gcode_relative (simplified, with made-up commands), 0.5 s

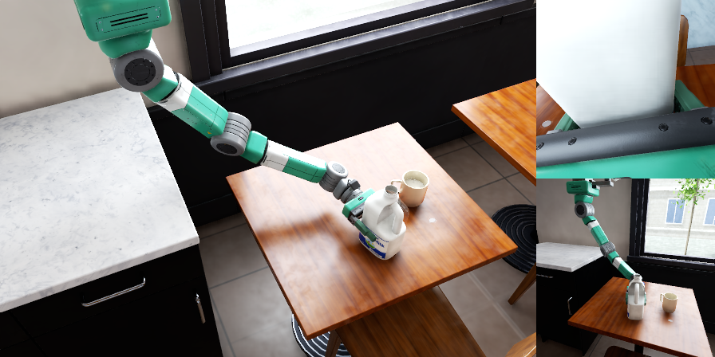R 530 -380 831, 24 -96 -17, -97 -24 0, 90. Base. Camera -102 -1068 1969, 26 64 -72, 92 -40 -3

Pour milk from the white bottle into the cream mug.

G91 G1 X0.1 Y-0.5 Z-2.7 A0.3 B0.2 C0.0 S110.0
